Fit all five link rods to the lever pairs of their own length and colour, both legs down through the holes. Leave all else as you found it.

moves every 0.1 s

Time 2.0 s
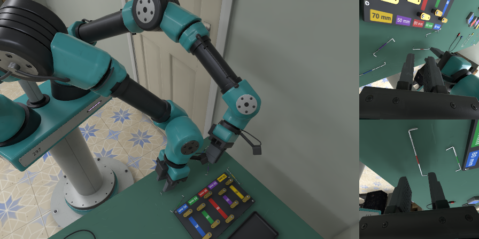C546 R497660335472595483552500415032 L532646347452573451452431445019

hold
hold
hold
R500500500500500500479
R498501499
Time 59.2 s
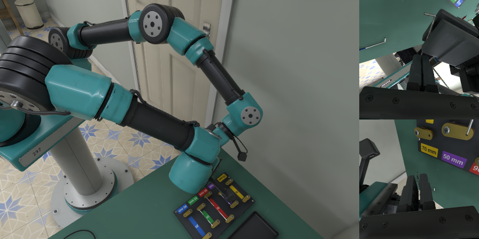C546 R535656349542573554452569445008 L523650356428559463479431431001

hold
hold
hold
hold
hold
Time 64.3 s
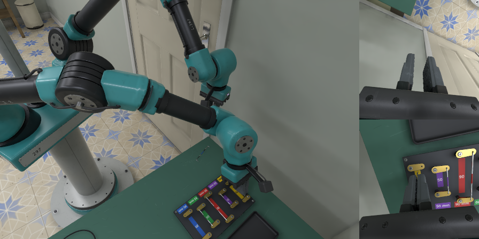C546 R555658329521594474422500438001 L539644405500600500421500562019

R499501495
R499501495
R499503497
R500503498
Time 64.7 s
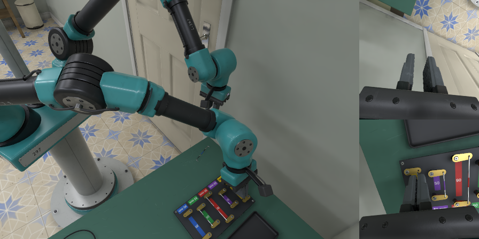C546 R554659327521594474422500438001 L539644405500600500421500562019

R500503499
R500503499
hold
R500502500
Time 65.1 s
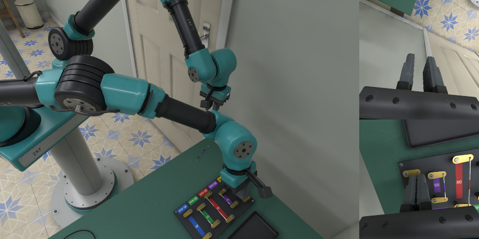C546 R554660327521594474422500438001 L539644405500600500421500562019

R501501500
R501501501
R500500501
R499500500
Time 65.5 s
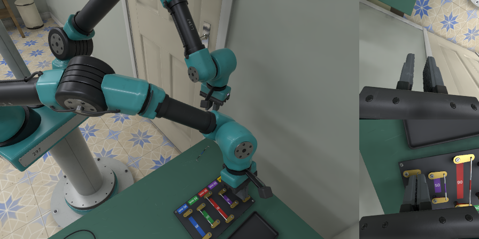C546 R554660327521594474422500438001 L539644405500600500421500562019

R498500499
hold
R500501499
R501501499
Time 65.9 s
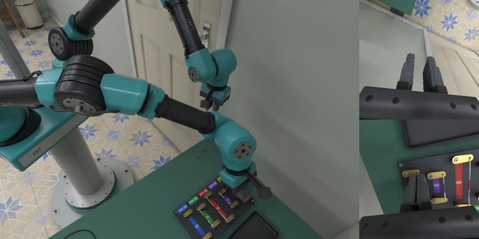C546 R554660327521594474422500438001 L539644405500600500421500562019

R501500500
R501500501
R501501501
R500502500
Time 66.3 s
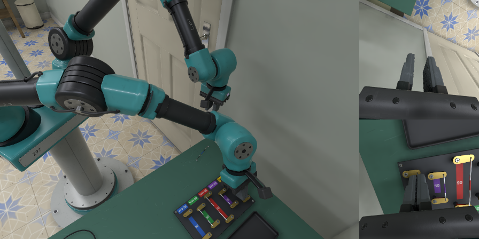C546 R554660327521594474422500438001 L539644405500600500421500562019

R500502500
R500503500
R500504500
R500503500
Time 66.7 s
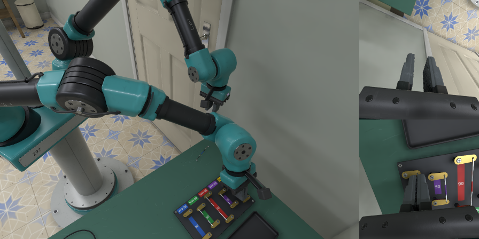C546 R554662327521594474422500438001 L539644405500600500421500562019

R500502500
hold
hold
R500501500500500500510
R500501500500500500508
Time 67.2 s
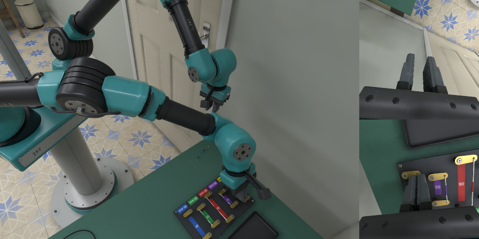C546 R554662327521594473422500438006 L539644405500600500421500562019

hold
hold
R500498500
R500496500
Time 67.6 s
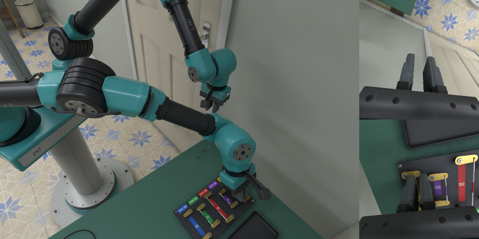C546 R554662327521594473422500438008 L539644405500600500421500562019

R500492500
R499488500
R495486500502499499511 L500501498501500500513
R488487500506498497500 L499503494502500499500
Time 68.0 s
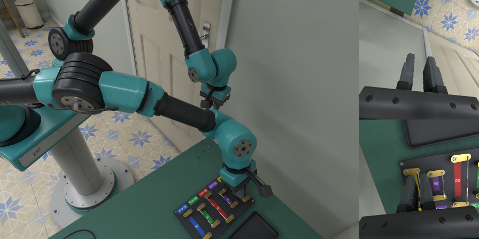C546 R553658327522594475422501437012 L539644404500600501421500562020

R479490500511495495500 L498505486503500497500
R469493501516493494500 L497508478506500495500
R463495500519492493500 L495511472508500494500
R463495500519492493500 L495512471508500494500
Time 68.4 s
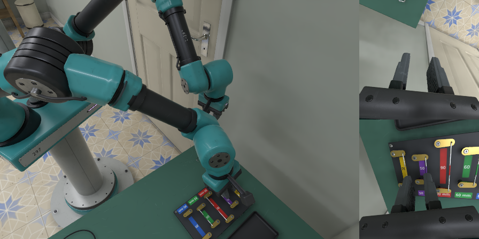C546 R543654327530595494428519433019 L538647397505600507421500562032

R464495500518492493500 L495511470508500493500
R465496500517492494500 L496512472507500494500
R466496500518493494500 L496513476506500495500
R466495501518493494500 L496514478506500495500
